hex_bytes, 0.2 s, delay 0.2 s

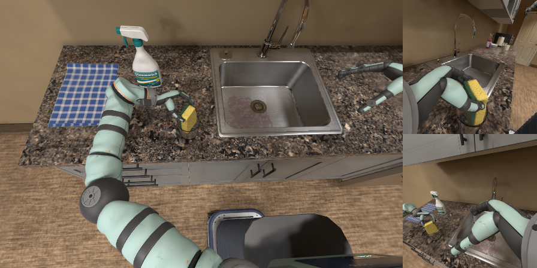R 343 309 258, -78 62 -8, -8 2 100, 81, tips 13 -10 103, 18 89 104, 3 90 105. L -25 527 329, 67 62 -42, -55 2 -84, 45, tips 13 -9 105, 18 -67 105, 3 -66 106. Camera 673, 4 90 43, 100 -4 0

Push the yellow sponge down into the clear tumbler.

80080080080080080000080080080080080080080080080079780C8598008008009FF800800800800800800800800800
